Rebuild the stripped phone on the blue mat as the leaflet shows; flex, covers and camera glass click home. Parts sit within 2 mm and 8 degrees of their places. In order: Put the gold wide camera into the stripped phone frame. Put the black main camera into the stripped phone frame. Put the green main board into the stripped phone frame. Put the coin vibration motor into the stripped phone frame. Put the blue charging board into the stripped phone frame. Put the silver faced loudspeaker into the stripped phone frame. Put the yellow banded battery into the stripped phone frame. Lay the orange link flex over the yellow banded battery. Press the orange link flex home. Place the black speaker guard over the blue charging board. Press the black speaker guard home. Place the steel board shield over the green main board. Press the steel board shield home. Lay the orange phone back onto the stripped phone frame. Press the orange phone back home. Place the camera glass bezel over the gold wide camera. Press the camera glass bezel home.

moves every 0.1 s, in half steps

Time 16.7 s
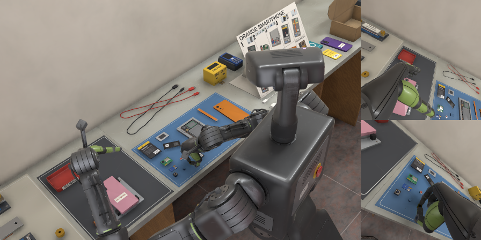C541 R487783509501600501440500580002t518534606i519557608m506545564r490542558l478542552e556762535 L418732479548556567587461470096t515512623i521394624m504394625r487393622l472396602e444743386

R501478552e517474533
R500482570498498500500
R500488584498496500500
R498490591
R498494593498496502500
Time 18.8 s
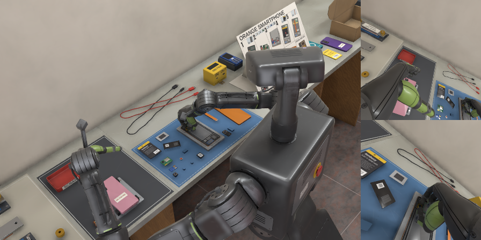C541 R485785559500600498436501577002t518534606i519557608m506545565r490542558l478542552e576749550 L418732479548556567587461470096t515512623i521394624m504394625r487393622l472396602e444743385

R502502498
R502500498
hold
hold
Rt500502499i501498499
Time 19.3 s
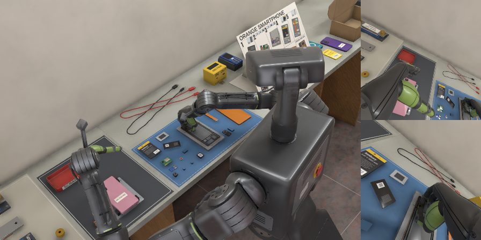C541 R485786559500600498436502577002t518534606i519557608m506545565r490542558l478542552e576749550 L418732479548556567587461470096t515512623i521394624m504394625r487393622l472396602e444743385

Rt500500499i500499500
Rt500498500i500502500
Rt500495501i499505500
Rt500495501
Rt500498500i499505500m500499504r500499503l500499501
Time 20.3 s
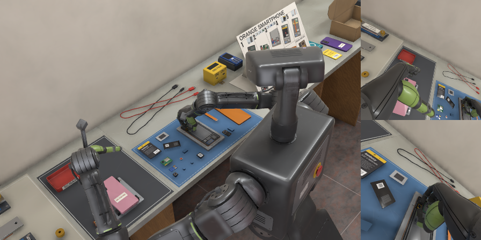C541 R485785559500600498436502577008t518530606i518564608m507543573r490540564l478539556e576749550 L418732479548556567587461470096t515512623i521394624m504394625r487393622l472396602e444743386

R502484500r500500502
R502486500m500500501l500500502
hold
R502496498
Rl501500502
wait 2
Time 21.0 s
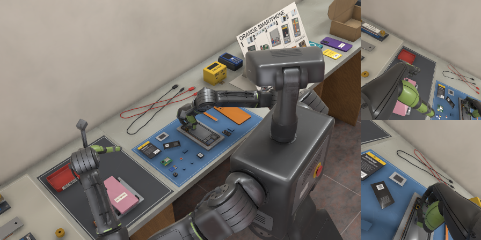C541 R485783559500600498436502577008t518530606i518564608m507543574r490540566l479539559e576749550 L418732479548556567587461470096t515512623i521394624m504394625r487393622l472396602e444743385

R501490492t499496500i499503500
R498482482
R495480468
R492482453498500498500t500499500i500501499
R488484435
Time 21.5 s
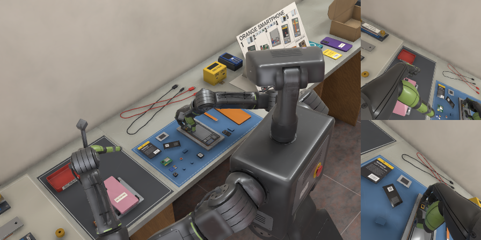C541 R483779550501600497436502577013t517527606i517567608m507543574r490540566l479539559e572749550 L418732479548556567587461470096t515512623i521394624m504394625r487393622l472396602e444743385

R485486423498500496500
R484490413495498494500e444510481
R482494411495498494500e442510477
R482496409495498494500
R484498409495498494500
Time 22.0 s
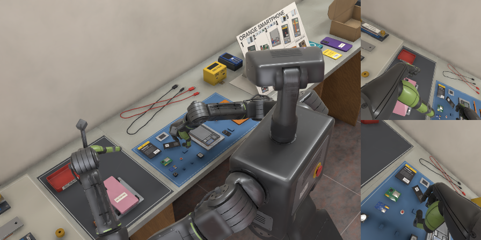C541 R477778526505600494435508576013t517527606i517567607m507543574r490540566l479539560e558753544 L418732479548556567587461470096t515512623i521394624m504394625r487393622l472396602e444743385

R484502411496498496500
R482506413496500496500
R485510419495500494500
R487510427
R491514441498498496500e469506471
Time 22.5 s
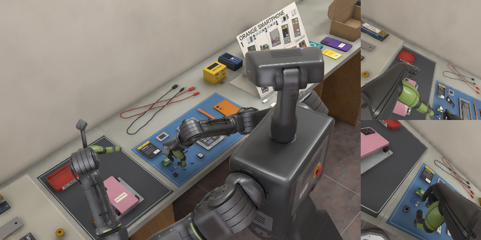C541 R473780504509599492435512575013t517527606i517567607m507543574r490540566l479539560e543757532 L417732479548556567587461470096t515512623i521394624m504394625r487393622l472396602e444743386

R494516456e477496486
R496514474e488492499
R499512488498500500500e494494503
R502508496e500496504
hold
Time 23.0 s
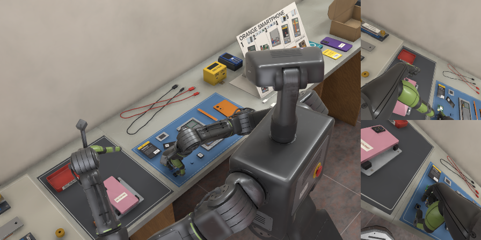C541 R471784499510599491435514575013t517527606i517567607m507543574r490540566l479539560e540756530 L418732479548556567587461470096t515512623i521394624m504394625r487393622l472396602e444743386

hold
hold
R504504502
R504512500500502500500
R504514500
R504510500
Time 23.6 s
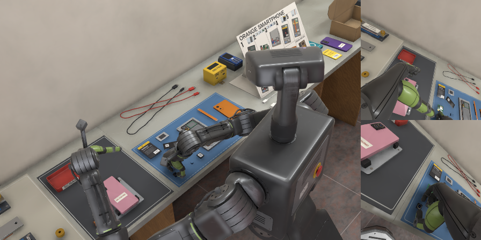C541 R472786499510599491435514575013t517527606i517567607m507543574r490540566l479539560e541757530 L418732479548556567587461470096t515512623i521394624m504394625r487393622l472396602e445743385

R504506500
R504504500
hold
hold
R502498500t500505500i500496500
hold
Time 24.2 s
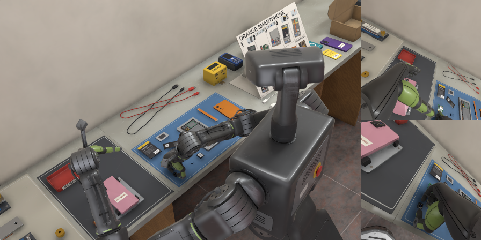C541 R472788499510599491435514575012t517528606i517566607m507543574r490540566l479539560e542758530 L418732479548556567587461470096t515512623i521394624m504394625r487393622l472396602e444743385

Ri500495500
Ri500495500
Rt500501500
Rt500502500i500495500
Rt500503500
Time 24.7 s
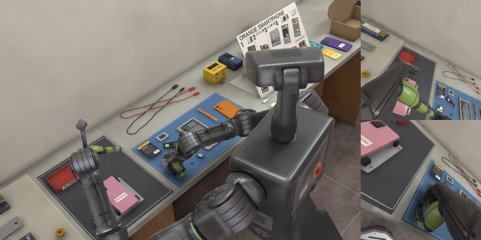C541 R472788499510599491435514575004t517532606i518559608m507543574r490540566l479539560e541758530 L418732479548556567587461470096t515512623i521394624m504394625r487393622l472396602e444743385

Rt500503500
Rt501501499
Rt501503497i501496497m500500497r500500497l500500497
hold
R502496500t500505498i501495498m500500497r500500497
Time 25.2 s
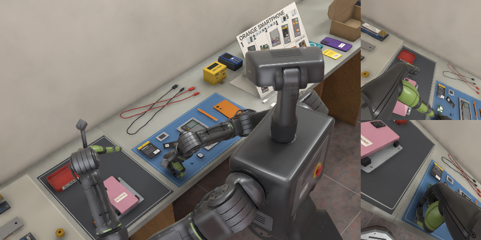C541 R472788499510599491435514575003t518533607i518559608m507543572r490540564l479539557e541758530 L418732479548556567587461470096t515512623i521394624m504394625r487393622l472396602e445743385

R502492502t500504498m500500497r500500497l501500498
R502486502m500500497r500500497l501501498
R502482502m500500497l500501498
R502480500m500500497r500500497l500500498e491488507
R502482500m500500497r500501498l500500498e491484511
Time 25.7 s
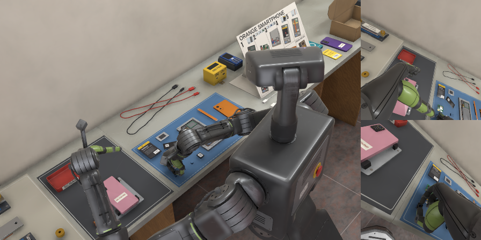C541 R472784499510599491435514575003t518533607i518559609m507543568r490540560l479540554e540756530 L418732479548556567587461470096t515512623i521394624m504394625r487393622l472396602e444743386

R502488500
hold
Ri501495497m500501499r499501499l500501499
hold
R504496502
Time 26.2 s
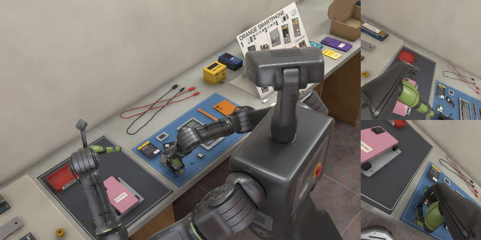C541 R471783499510599491436514575003t518533607i518559608m507544565r490541558l479541553e539755531 L418732479548556567587461470096t515512623i521394624m504394625r487393622l472396602e444743386

R505490510
R506484522
R508482539
R511484557500500502500
R515488573
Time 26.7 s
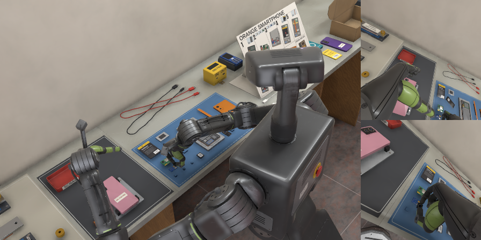C541 R473780507510599491435514575003t518533607i518558608m507544565r490541558l478541552e543753536 L417732479548556567587461470096t515512623i521394624m504394625r487393622l472396602e444743386

R516490585500500502500
R516492591e553478547
R517494593500500502500
R515498595500500504500
R517500595
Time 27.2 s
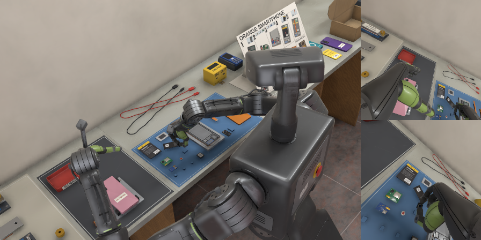C541 R476778529509599490435513575003t518533607i518558608m507544565r490541558l478541552e557748547 L418732479548556567587461470096t515512623i521394624m504394625r487393622l472396602e444743385

R517504593
R516506591500500502500
R514508585500502504500
R513510573
R511512557500500502500
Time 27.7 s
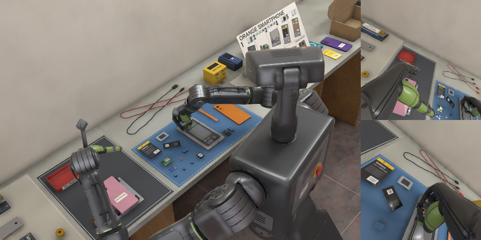C541 R481781555506599490435512575003t518533607i518558608m507544565r490541558l478541552e569744552 L418732479548556567587461470096t515512623i521394624m504394625r487393622l472396602e444743385

R508514541
R504512524
R503510510
hold
R502500500
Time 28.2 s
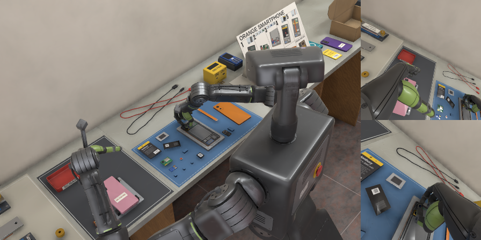C541 R482784562506599489435512575003t518533607i518558608m507544565r490541558l478541552e571744553 L418732479548556567587461470096t515512623i521394624m504394625r487393622l472396602e444743385

hold
hold
R502500498500502498500
R500504498500502496500
R500506498500502496500
R502504500
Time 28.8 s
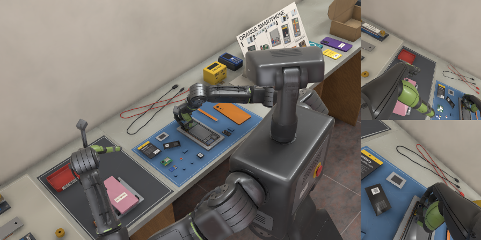C541 R482785562508599489437514576003t518533607i518558608m507544565r490541558l478541552e570745552 L418732479548556567587461470096t515512623i521394624m504394625r487393622l472396602e444743385

R502502500
hold
hold
hold
R502502500t500503498i501496498r500501499
Rt500501499i500499499r500501500
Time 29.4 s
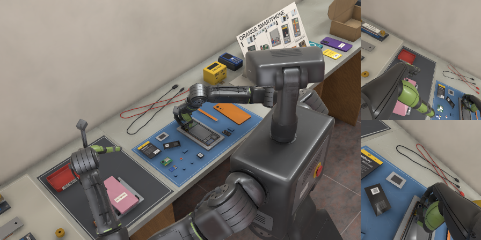C541 R482785562508599489437514576004t518533607i519558608m507544565r490542558l478541552e570745552 L418732479548556567587461470096t515512623i521394624m504394625r487393622l472396602e444743385

Rt500499500i500501500r500499500
Rt500496500i499503500r500499500
Rt500495500i500505500
hold
Rt500497501i500504501
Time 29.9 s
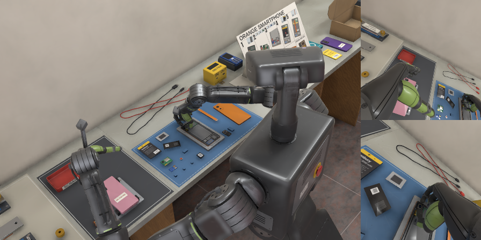C541 R482786562508599489437514576009t518529606i518563608m507544565r490541558l478541552e570745552 L418732479548556567587461470096t515512623i521394624m504394625r487393622l472396602e444743385

Rt500497501
R502498498
R502494498
R502490498t500499501
R502486500t500500501m500500501r500500501l500500501e499490506
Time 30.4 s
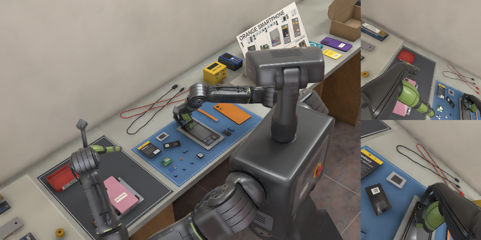C541 R482785562508599489437514576013t518526607i518564608m507544565r490541558l478541552e570745552 L418732479548556567587461470096t515512623i521394624m504394625r487393622l472396602e444743385

R502484500t500502500i499501500m500499505r500500502l500499504
R502488500m500500506r500501504l500499503
Rt500502499m500500506r500500504
Rm500500505r500500504l500500502
Rr500500502
